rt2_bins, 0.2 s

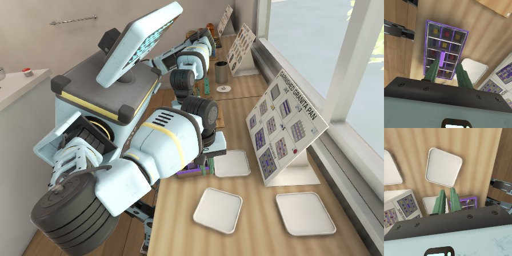R 443 -228 181, 1 0 -100, -96 -27 -1, 13. L 345 19 152, 0 -1 -100, 96 28 0, 40. Base. Camera 527 -634 659, -21 77 -60, 98 16 -13

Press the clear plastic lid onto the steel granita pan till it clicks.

0 128 128 128 128 128 128 226 135 153 143 128 128 128 162 128 128 128
